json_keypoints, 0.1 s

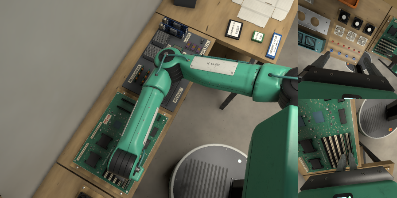R 491 51 52, 0 0 -100, -97 22 0, 11. L 511 334 224, 0 0 -100, 0 -100 0, 110. Base. Camera 399 97 981, 10 -33 -94, -96 -27 0
{"right": {"points": [490.9, 51.1, 172.4, 506.4, 47.4, 52.4, 475.9, 54.4, 52.3]}, "left": {"points": [510.9, 334.0, 343.9, 510.6, 268.9, 224.0, 510.6, 398.9, 223.8]}, "base": [0.0, 0.0, 0.000]}

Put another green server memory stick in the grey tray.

{"right": {"points": [491.2, 51.2, 164.5, 506.8, 47.5, 44.6, 476.3, 54.5, 44.5]}, "left": {"points": [510.8, 333.9, 343.9, 510.7, 268.9, 223.9, 510.6, 398.9, 223.9]}}
